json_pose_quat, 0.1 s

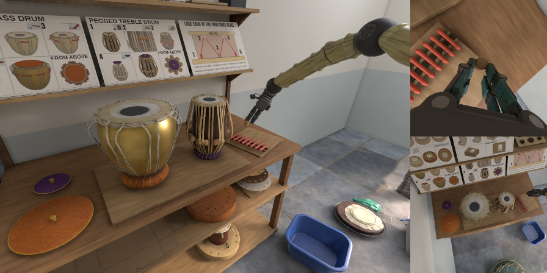R 978 -589 108, 40 20 -90, 47 -88 2, 25. Base. Camera 347 424 581, 63 -62 -46, -70 -72 1
{"arm": {"position": [0.978, -0.589, 0.108], "rotation": [0.047, -0.944, -0.239, -0.223], "gripper": 0.025}, "base": [0.000, 0.000, 0.000]}

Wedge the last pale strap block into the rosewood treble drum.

{"arm": {"position": [0.964, -0.557, 0.126], "rotation": [0.002, -0.934, -0.262, -0.244], "gripper": 0.014}}
